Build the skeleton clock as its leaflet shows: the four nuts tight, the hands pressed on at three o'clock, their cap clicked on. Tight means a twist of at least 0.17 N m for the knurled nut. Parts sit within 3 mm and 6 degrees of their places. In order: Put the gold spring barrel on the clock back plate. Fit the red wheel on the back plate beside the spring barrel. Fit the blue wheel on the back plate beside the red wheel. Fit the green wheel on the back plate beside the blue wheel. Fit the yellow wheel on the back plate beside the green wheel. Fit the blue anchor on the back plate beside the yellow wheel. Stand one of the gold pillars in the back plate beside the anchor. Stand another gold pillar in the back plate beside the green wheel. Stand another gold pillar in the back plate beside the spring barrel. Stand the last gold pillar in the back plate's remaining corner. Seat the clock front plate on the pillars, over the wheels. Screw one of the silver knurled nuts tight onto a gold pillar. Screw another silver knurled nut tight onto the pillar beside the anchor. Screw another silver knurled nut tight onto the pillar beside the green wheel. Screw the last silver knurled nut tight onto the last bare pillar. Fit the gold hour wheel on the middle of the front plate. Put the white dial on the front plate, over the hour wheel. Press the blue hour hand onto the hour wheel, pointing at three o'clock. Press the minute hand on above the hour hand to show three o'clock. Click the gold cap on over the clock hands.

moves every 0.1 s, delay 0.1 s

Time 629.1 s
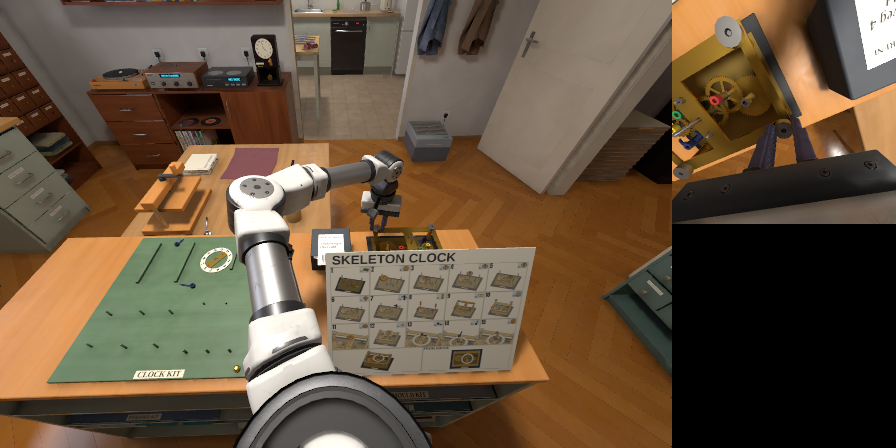C545 R532647393500600503404499529023e467571332

R499499500500514501500
hold
hold
R499499500500499501510
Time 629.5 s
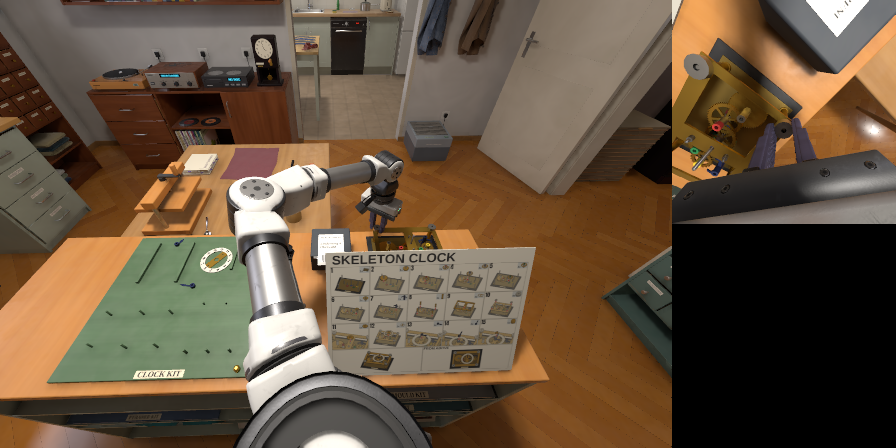C545 R532647393500600503418498558022e467572332

R499499500500499501509
hold
hold
hold
hold
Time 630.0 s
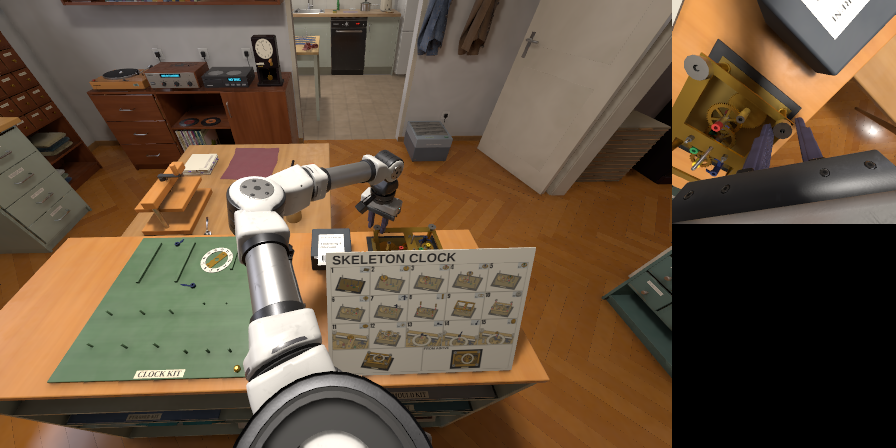C545 R532647394499600503418498557031e467571332

R500500500500496500500
R500500500500477500500
R500500500500456499500
R500500500501445499500
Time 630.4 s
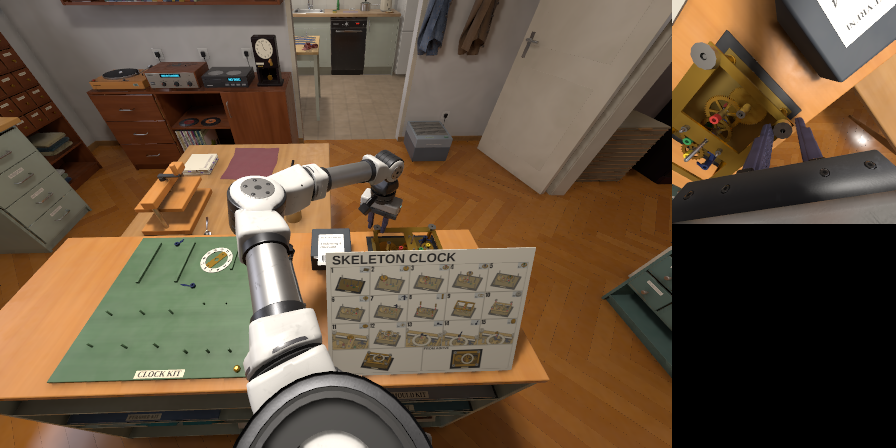C545 R532647394499600503404498529031e467571332

R500500500500443499500
R500500499500442499500
R500501499500442499500
R500501500500442499500
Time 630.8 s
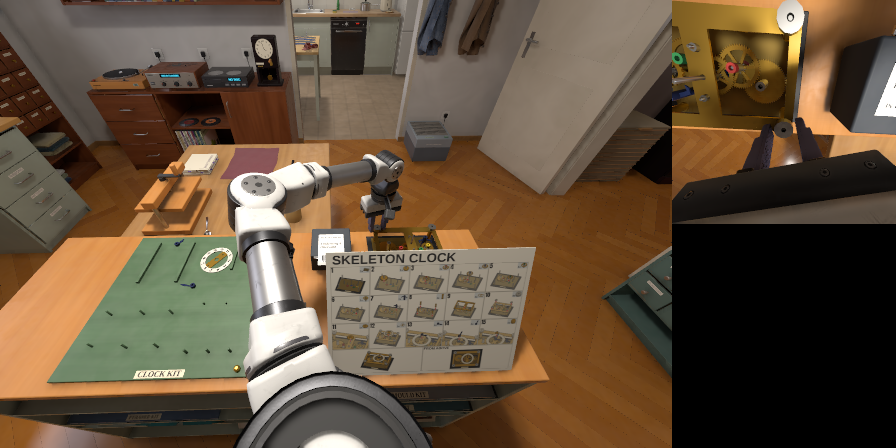C545 R532647393499600503409500459031e467570332

R500500500500443499500
R500499500500443499500
R500500500501442499500
R500500500501442499500
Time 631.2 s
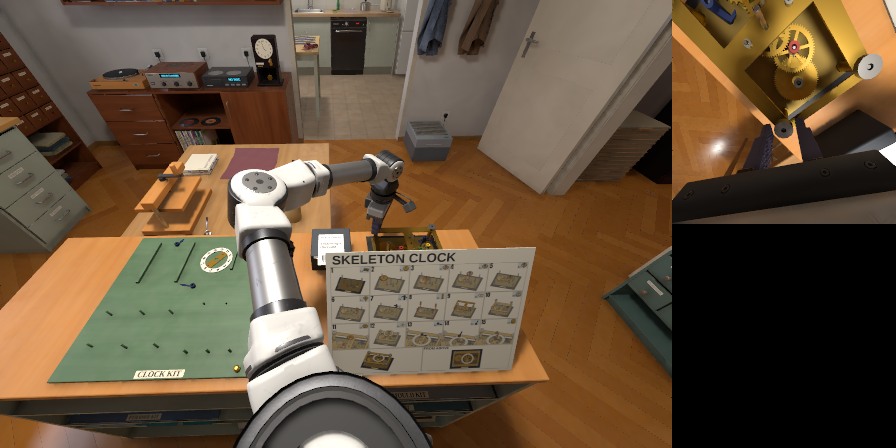C545 R532647393499600503477503403031e468568332

R500500500500442499500
R500500500500442499500
R500500500500442499500e503492500
R500500500500443499500
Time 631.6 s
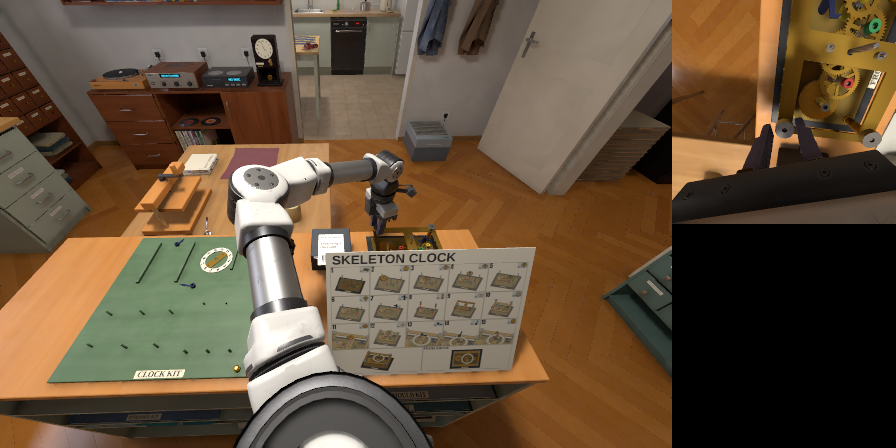C545 R532647393499600503556503417031e469565332

R500500500500443499500
R500500500500442499500
R501500500501442499500
R500500500501442499500
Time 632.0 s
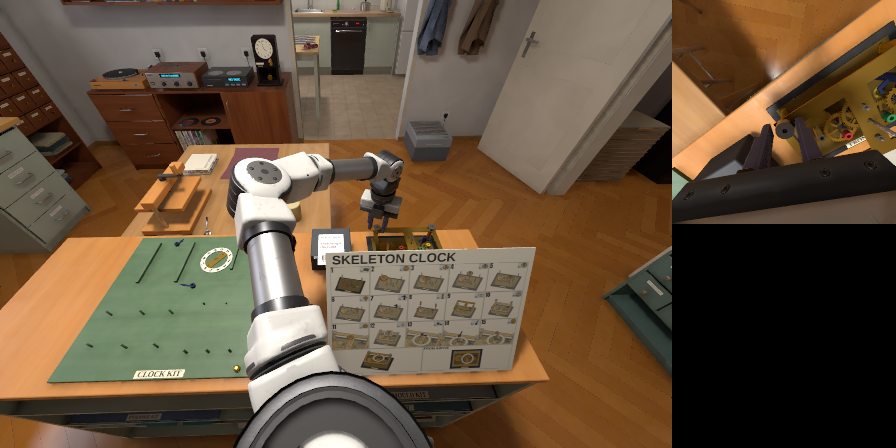C545 R532647394499600503597501475031e470563332

R500500499500443499500
R500500500500442499500
R500500500500442500500
R500500500500442500500
